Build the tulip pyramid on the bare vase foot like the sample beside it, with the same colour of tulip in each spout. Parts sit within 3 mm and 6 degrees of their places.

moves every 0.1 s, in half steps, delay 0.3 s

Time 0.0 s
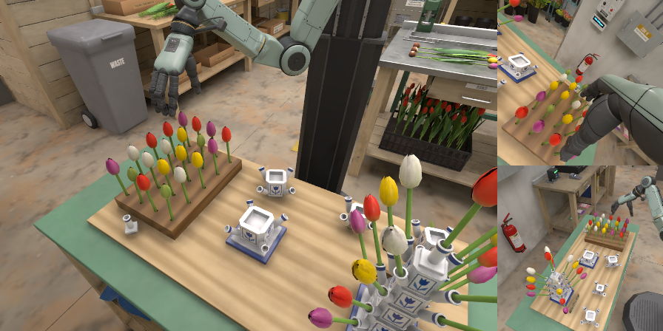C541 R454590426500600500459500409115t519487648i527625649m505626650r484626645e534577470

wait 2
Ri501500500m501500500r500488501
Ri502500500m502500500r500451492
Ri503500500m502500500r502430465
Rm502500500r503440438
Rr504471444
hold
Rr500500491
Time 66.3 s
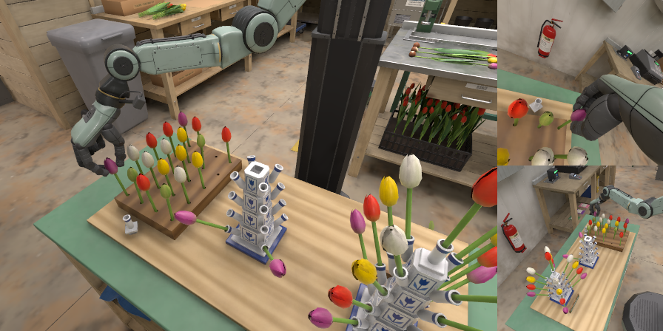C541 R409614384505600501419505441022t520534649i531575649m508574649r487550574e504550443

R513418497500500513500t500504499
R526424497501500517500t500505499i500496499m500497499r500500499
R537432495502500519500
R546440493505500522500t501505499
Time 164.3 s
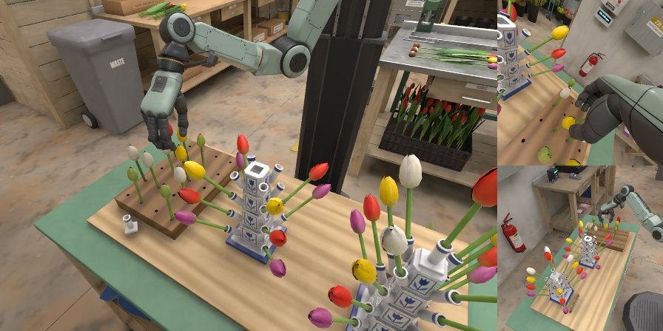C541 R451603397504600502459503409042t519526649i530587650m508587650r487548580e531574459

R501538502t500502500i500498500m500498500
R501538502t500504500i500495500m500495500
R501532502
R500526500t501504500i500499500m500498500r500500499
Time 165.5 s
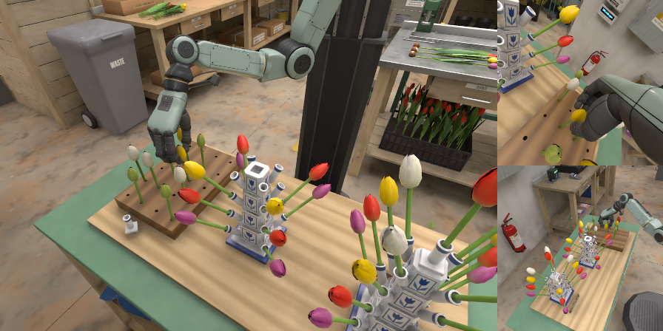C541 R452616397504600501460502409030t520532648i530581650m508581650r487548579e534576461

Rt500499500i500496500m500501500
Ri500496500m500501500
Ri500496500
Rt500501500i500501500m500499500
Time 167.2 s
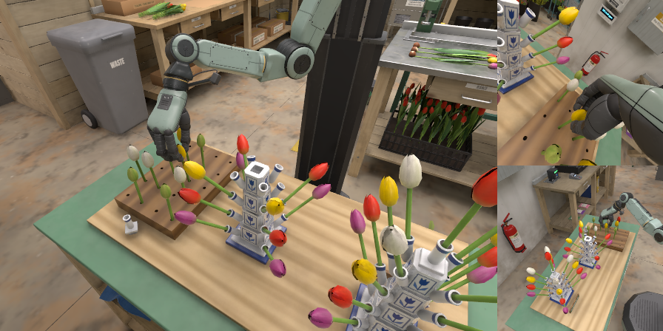C541 R452614397504600501460502409022t519535649i531575650m508576650r487549574e534575461

R509464498498502504500i500497499m500498499
R531468490496506511500t500504499r500501499
R556470483494508518500
R579468476491510523500m500498500
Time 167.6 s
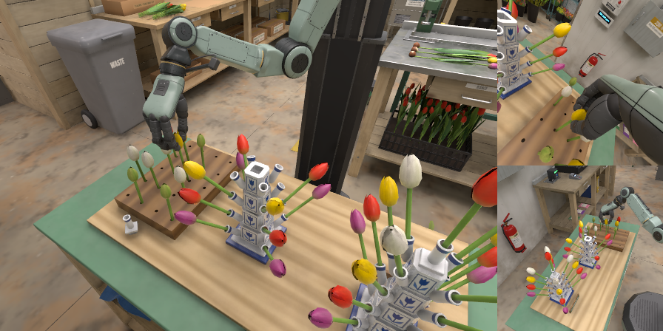C541 R452604397503600501459502409021t520535648i530575650m508576649r487549573e532574460

R595464471489512527500r500500499
R601462471489514527500
R599460473490514526500
R593460475490512526500
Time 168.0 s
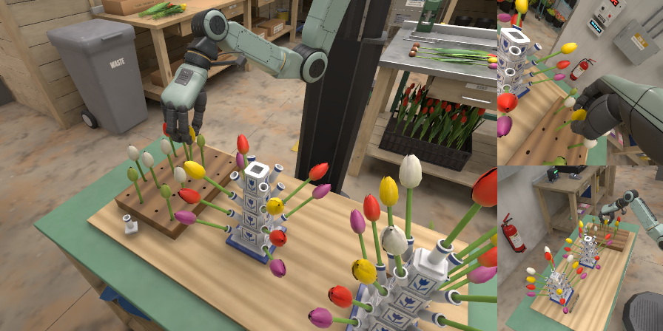C541 R464597393488599495453490412020t519536648i531574650m508575650r487550572e545580463

R589460479491510523500
R583462481492510519500
R578462482496508517500
R576464482497508515500
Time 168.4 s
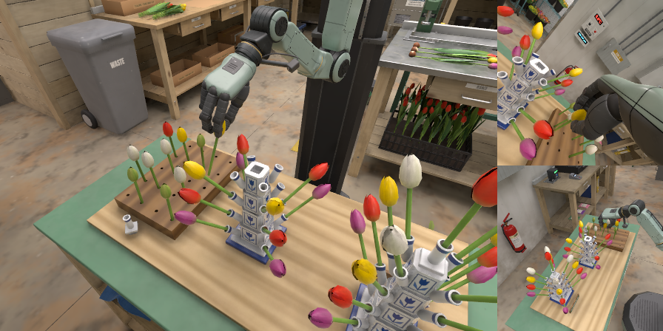C541 R485588387467594490448473419020t519536648i531574650m508575650r487550571e566584472

R574466480496508511500
R576468479498506507500
R581474475498504504500
R583480468497502503500
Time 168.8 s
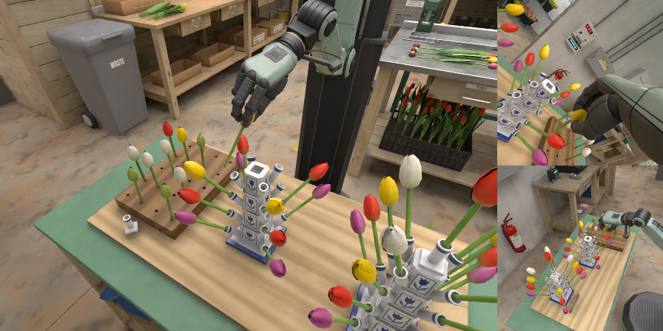C541 R502579384454588489447463424020t519536648i531574650m508575650r487550571e574585479

R584488464496502501500
R586494460496502501500
R585498459496502501500
R579502461494504502500
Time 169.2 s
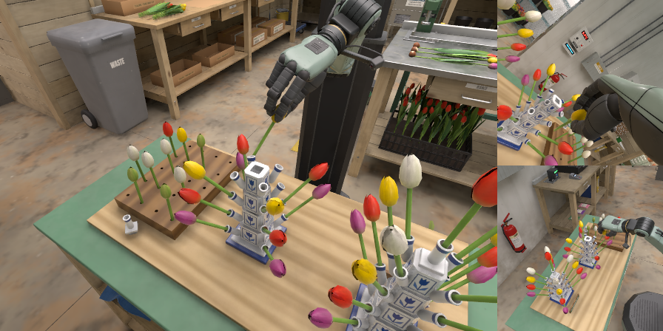C541 R519573378450586488446459427020t519536648i531574650m508575650r487550571e573585479

R567504465493504504500
R545504476495502504500
R523504487498502504500t501504499
R509504495
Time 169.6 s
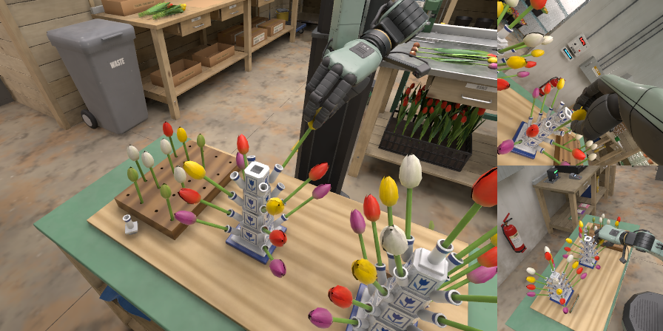C541 R538573369448584486445454430020t519536648i531574650m508575650r487550571e573585474

hold
hold
hold
R500500500
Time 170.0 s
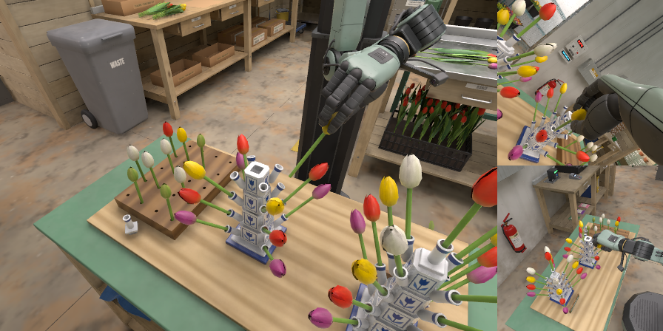C541 R542573367445582485445451432020t520536648i531574650m508575650r487550571e574584471

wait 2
R496502495
R491506489500500503500
R490508485
R490508485500500503500
R490510490500502503500
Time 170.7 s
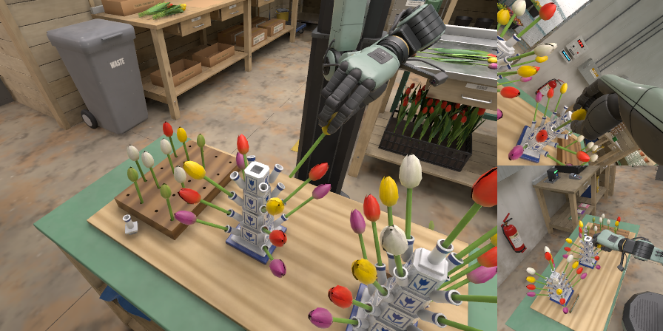C541 R542574366446583485445452432020t520536648i531574650m508575650r487550571e574584471

R489514496
R490514498
R490514498
R492514499
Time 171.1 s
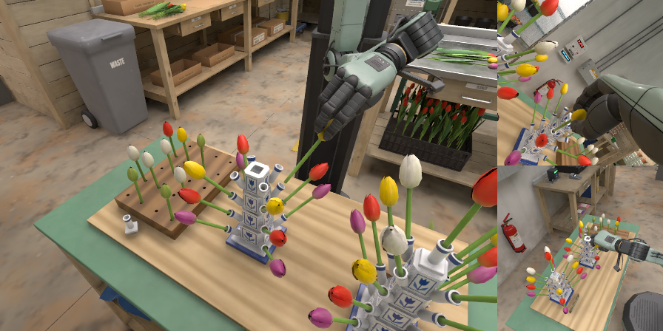C541 R540576363444581486446451432020t520536648i531574650m508575650r487550571e574584470

R493512498
hold
hold
hold
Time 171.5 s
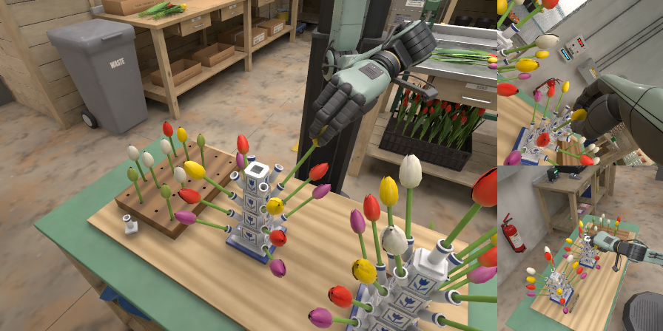C541 R537579363444581486446450432020t520536648i531574650m508575650r487550571e574584471

R497508500
R494516499500500503500
R492520499
R490520498500498503500
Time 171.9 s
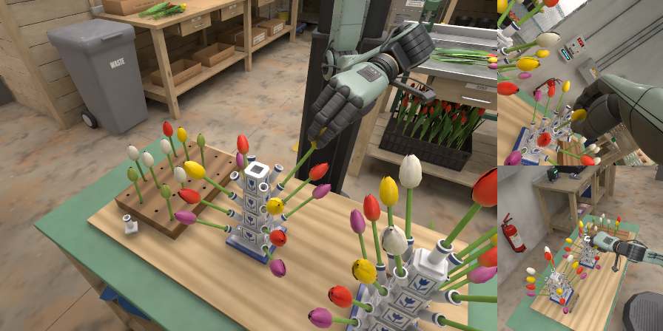C541 R537580363444581486446450432020t520536648i531574650m508575650r487550571e574584471

R490518498500498503500
R493516498500500503500
R494514499
R497510500498500501500t501503500
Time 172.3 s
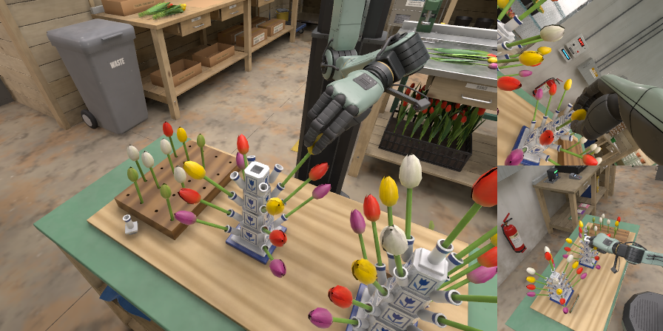C541 R535584362442580485447449432020t520536648i531574650m508575650r487550571e573585474

Rt500501500i500499500m500499500
Rt500499500i500501500m500501500
R497502500
Rt500499500i500501500m500502500
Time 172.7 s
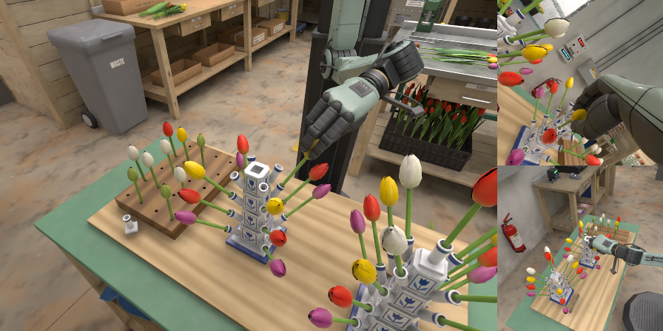C541 R534586362441579485448448432020t520536648i531574650m508575650r487550571e573585475

Rt500499500i500502500
Rt500497500i500504500m500503500
Rt500495500i500506500m500506500r500499502
Ri500505500m500505500r500499505
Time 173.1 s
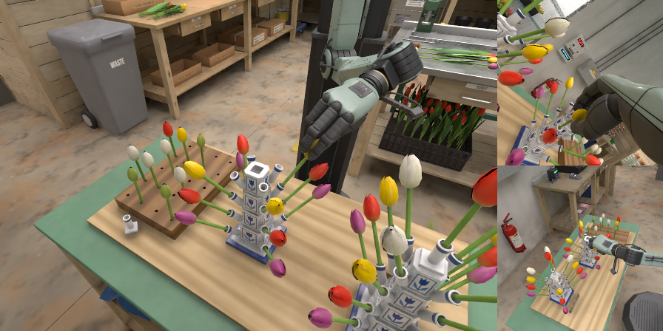C541 R534587362441579485448448432022t520534648i531575650m508576650r487550571e573585475

Rr500499506
Rt500500501i500502500r500499505
Rt500501500r500499503
Rt500501500r500500502
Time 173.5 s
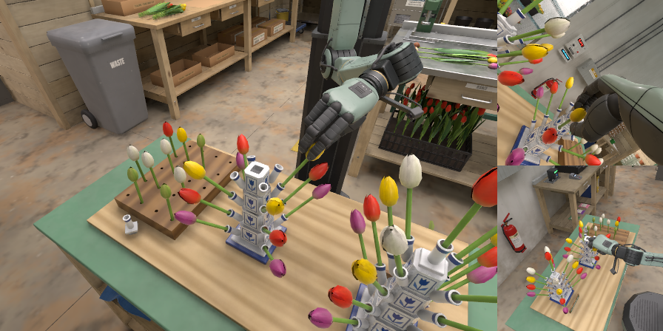C541 R534587362441579485448448432032t519530648i531580650m509582650r487549573e573585475

hold
Rr500500501
R502498499t500498500i500502500m500502500
R506492501t500495500i500504500m500504500
R513484503
R524472507
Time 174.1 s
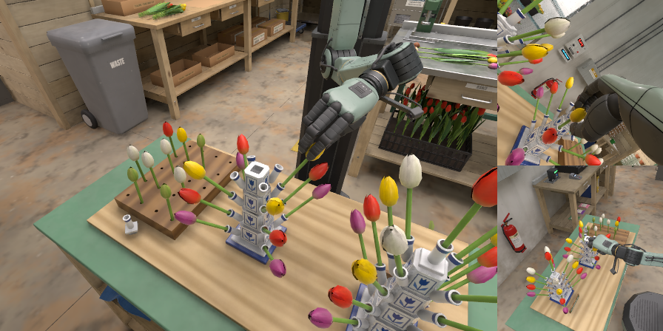C541 R534587362441579485448448432033t519530649i531582650m509582650r487549579e573585475

R528464508
R518470509502498499500
R502482509505496496500
R477494519506496492500
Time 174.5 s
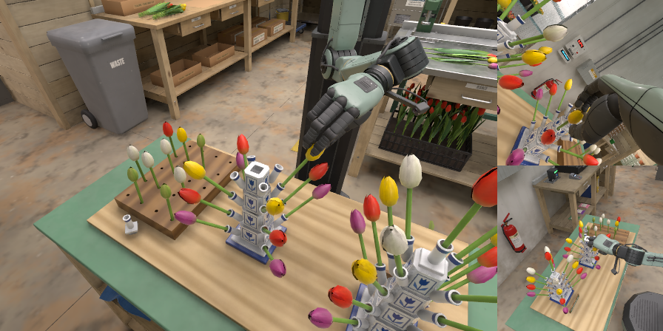C541 R537583363441579485448448432041t519526649i531586650m509586650r487548580e573585474

R453502531508494488500
R435506541510492487500
R430508544510492487500
R430510544511492488500
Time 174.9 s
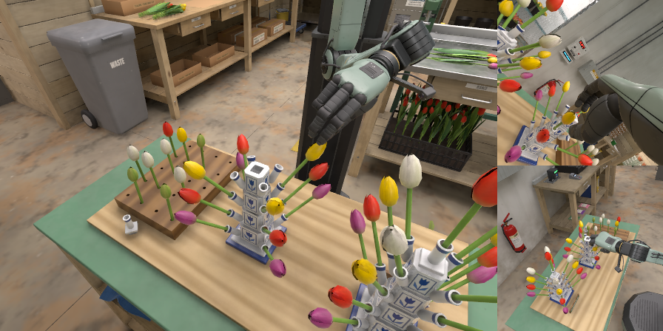C541 R537579365444581486448452430042t519525649i531586650m509586650r487548580e573585474

R433510542510492490500
R435512541510490490500
R433514542511490491500
R433516542512488493500
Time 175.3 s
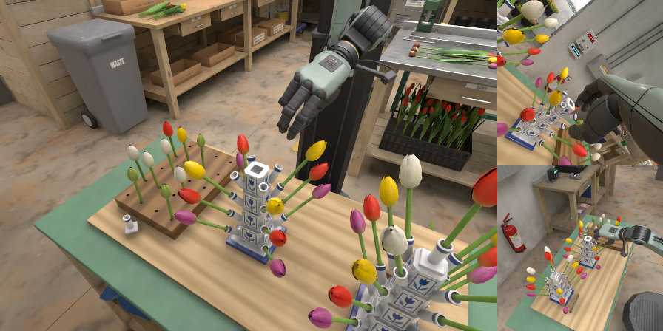C541 R523581375453588489448463423042t519525649i531586650m509586650r487548580e573585480

R436518542512486493500
R436522542512484493500
R435524543513484494500
R430524544513482497500
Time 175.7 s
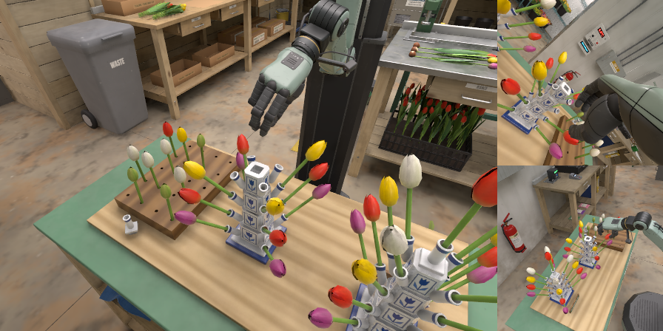C541 R508584384461592493453473416042t519525649i531586650m509586650r487548580e574585481

R429526546514478499500
R424528549513478500500
R420528550510480500500
R416526549509484498500
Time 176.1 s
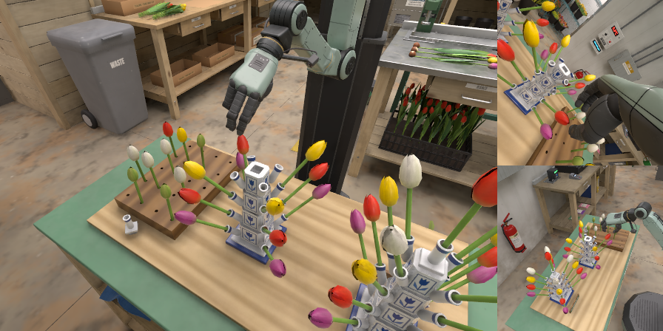C541 R494590394466594497464484408042t519525649i531586650m509586650r487548580e572585477

R414524550509486498500
R413524548509486495500
R414522547509488495500
R421520542507490496500
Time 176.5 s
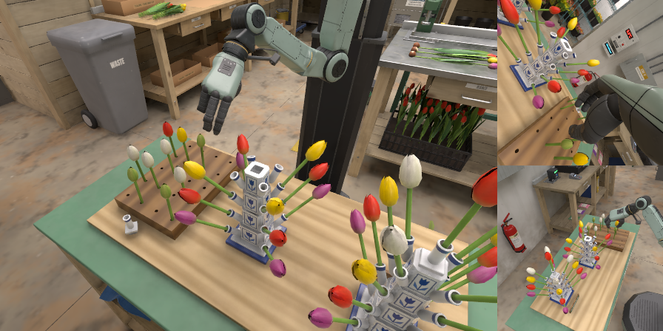C541 R476596405467594499478491403042t519525649i531586650m509586650r487548580e563584472

R434518536506492495500
R453512525506494495500
R475506513506494498500
R489504506
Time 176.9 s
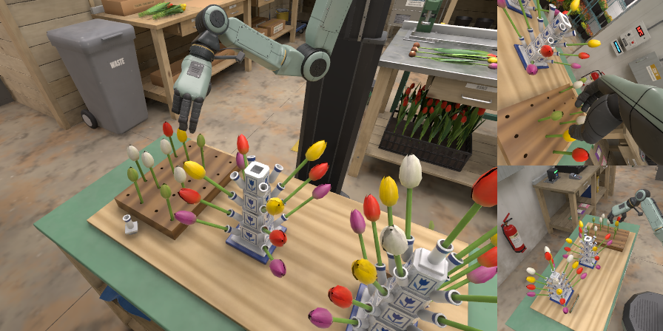C541 R458601415471596501488498401042t519525649i531586650m509586650r487548580e547581470

hold
R500500500
hold
hold
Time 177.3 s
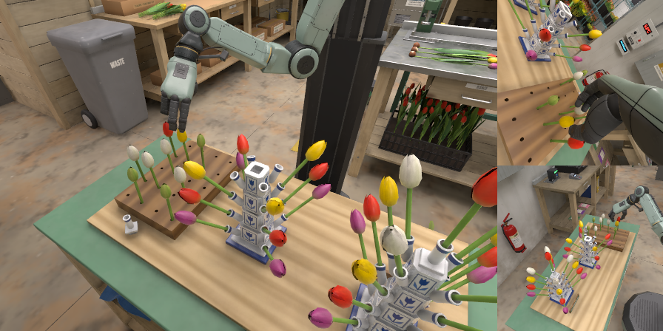C541 R450603419473596503493501400042t519525649i531586650m509586650r487548580e540579469

R499510498
R499520498502498499500t500503500i500499500m500498500
R497530500t500505500i500496500m500496500
R494536499
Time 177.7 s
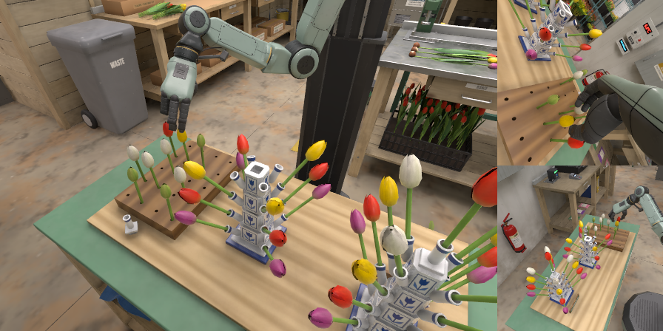C541 R450603419473596504492501400042t519525649i531586650m509586650r487548580e540579469

R496538501i500499500m500499500
R496532501t500505499i500499500m500498499r500501497
R498524501t500500499i500501500m500499500r500501500
R498516501t500503500i500498500m500498500r500500499
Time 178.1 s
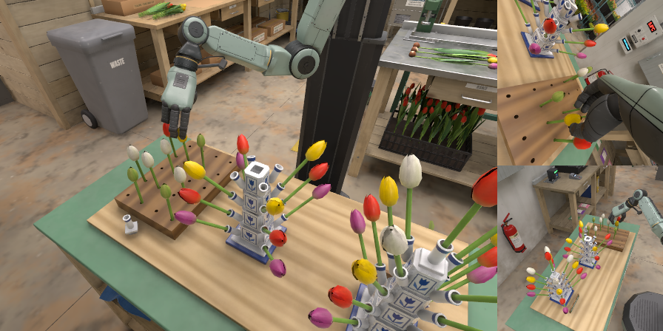C541 R449610419473596504493502400034t519530649i531583650m509583650r487548580e541579469

R500508500t500503500m500498500r500500497
R500502500
Rt500497500m500501500r500500502
R500500500t500501500i500498500m500497500
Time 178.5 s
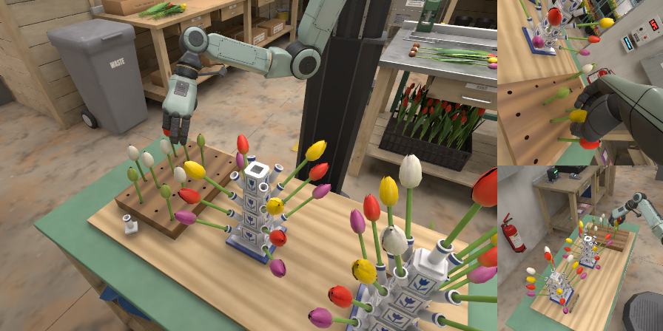C541 R449615419473596504493502400031t519532648i531582650m509581650r487549578e542579469

Rt500503500i500496500m500496500
Rt500503500i500496500
Rt500500501i500496500m500495500
Rt500498500i500498500m499500500
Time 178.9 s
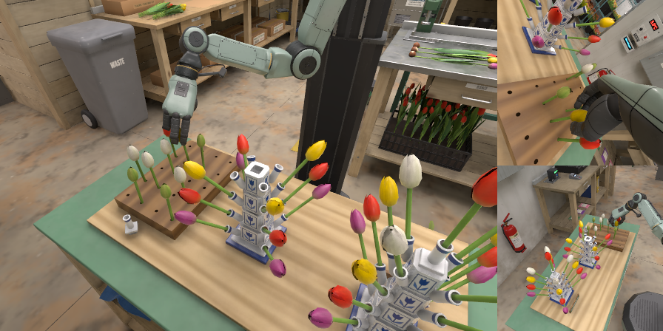C541 R449615419473596504493502400028t520533648i531580650m509579650r487549579e542579469

Rt500504499i500499500m500499500r500500499
Rt501507498r500500496
Rt500506499i499499499m500498499
Rt500503499i499498499r500500496
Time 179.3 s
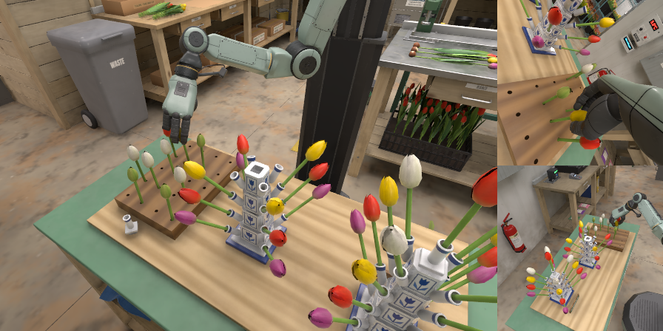C541 R449615419473596504493502400025t519533649i531577650m508576650r487549580e542579469

Rt500502500r500501497
hold
Ri500498500
hold
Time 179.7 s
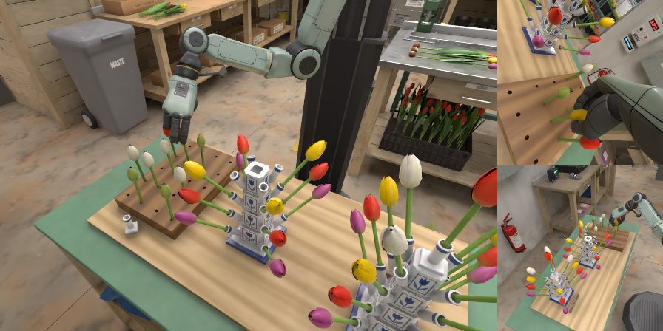C541 R449615419473596504493502400022t520535648i530577650m508576649r487549575e542579469

R500494500
R500486500
R499472498
R499458498
R499452498
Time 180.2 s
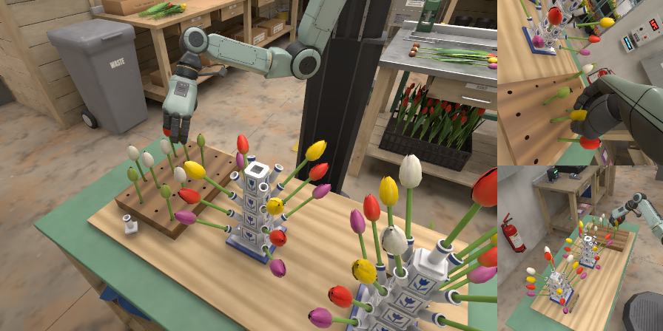C541 R449615419473596504493502400022t520535649i531577650m508576649r487550573e542579469

R499452498497502500500
R505452491492502499500
R519452479484504503500
R535450466478506505500
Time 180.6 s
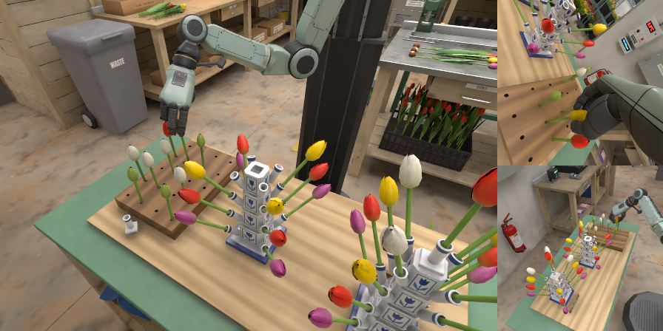C541 R449607419473596504493502400022t520535649i531577650m508576649r487550573e539579469

R550444457473506504500
R560442453472506500500t500504499
R567450455471506493500r500500499
R575458459471504490500i500498499m500498500r500500498
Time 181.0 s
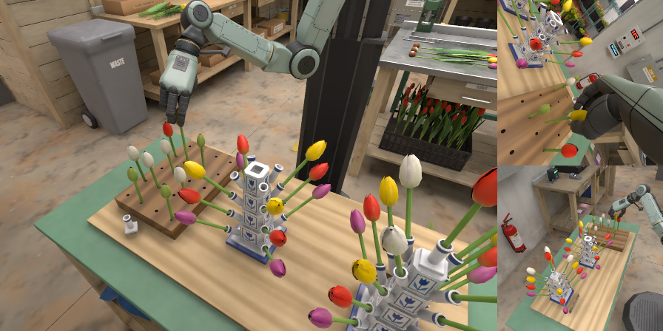C541 R452596414471596494490491401022t520535649i531577650m508576649r487550573e542579469

R579462464473504489500t500504499
R583462468476506486500
R584462470477508485500i500498500
R578466472477508488500
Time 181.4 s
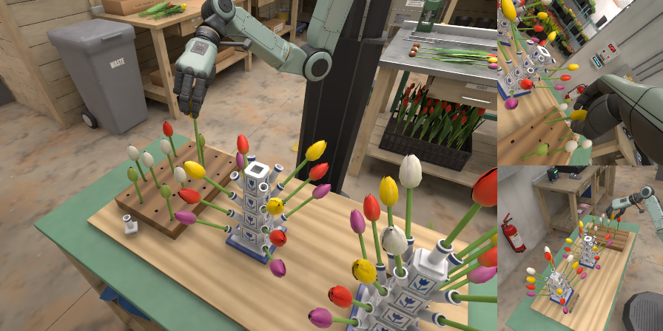C541 R467584404473593475485470406021t520536648i531577650m508576649r487550573e552582471

R568474475478506489500
R547482482484504493500
R525492490491504495500
R511500494495502497500
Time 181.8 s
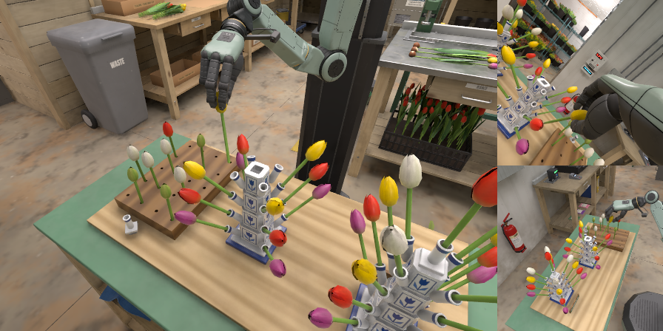C541 R485576396480590460476456413021t520536648i531576650m508575650r487550572e566584475

R503500497
hold
hold
hold
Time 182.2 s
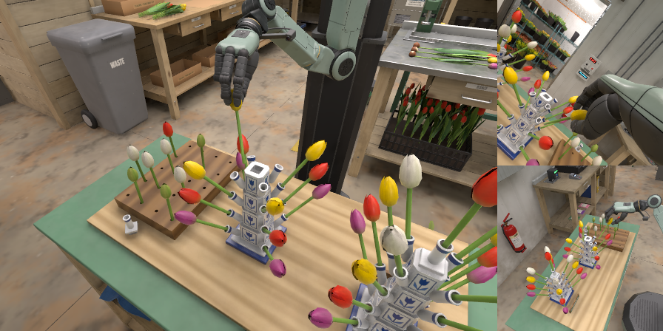C541 R493573393482587453472450418021t520536648i531576650m508575650r487550572e572585477

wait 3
R505504496497500500500
R511506491
R514506489497500500500
R515506487497500500500
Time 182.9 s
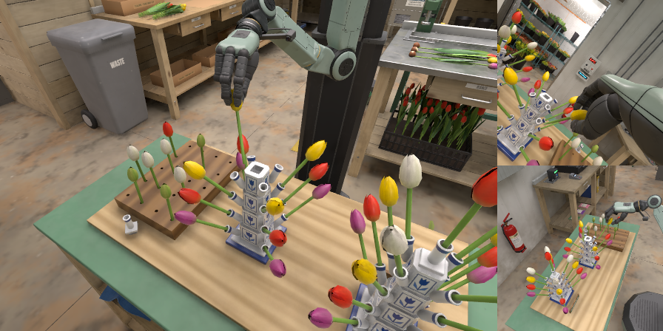C541 R493573393483587453472450418021t520536648i531576650m508575650r487550572e572585478

R510510490
R505514491
R502516490
R502516490
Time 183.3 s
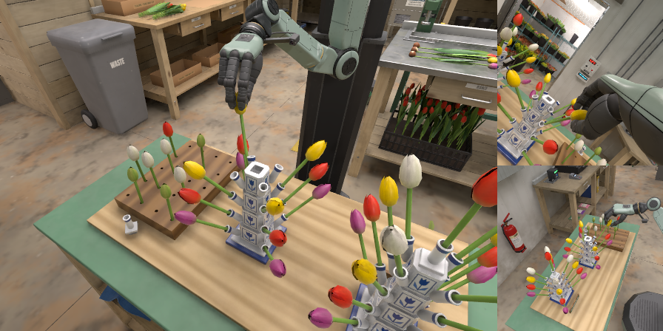C541 R496575391483586451472448419021t520536648i531576650m508575650r487550572e575585479

R504514492
R502510493
hold
hold
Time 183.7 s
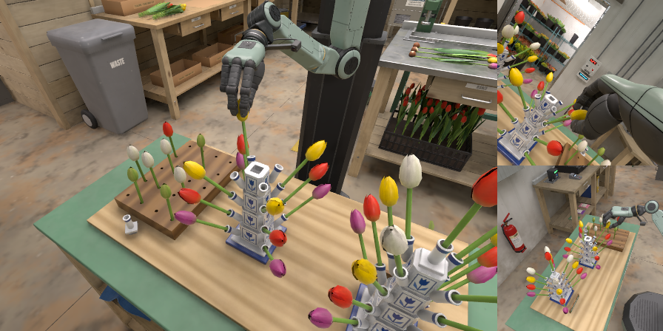C541 R496578389483586451472448419021t520536648i531576650m508575650r487550572e576585480

R500500500
hold
R502502499
R500508497
R501514494497500500500
R502518493
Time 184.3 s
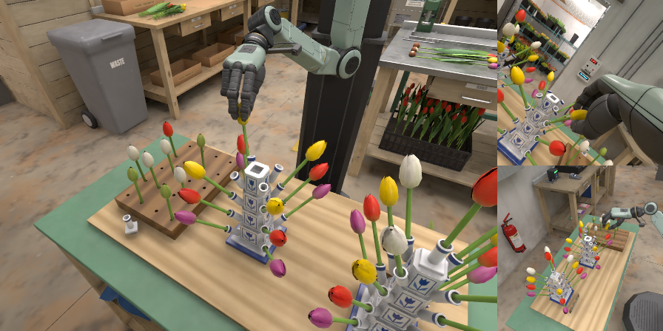C541 R497579388483586451472448419021t520536648i531576650m508575650r487550572e577585480

R504522492497500500500
R501520492497500500500
R502518493497500500500
R501512494
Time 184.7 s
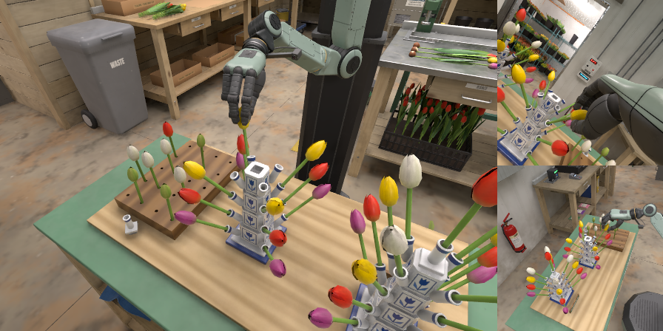C541 R497582387483585450472447420021t520536648i531576650m508575650r487550572e578584481

R502508496499500498500
R500504497t500501500i500499500m500499500
Rt500499500i500501500m500501500
hold
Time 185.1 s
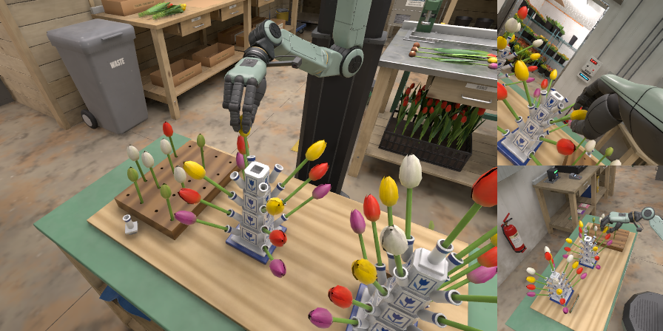C541 R497586385483584448471446421020t520536648i531576650m508575650r487550572e580584482

Rt500499500i500502500m500501500
Rt500499500m500502500
Rt501496500i500503500m500503500
Rt501495500i500504500m500504500
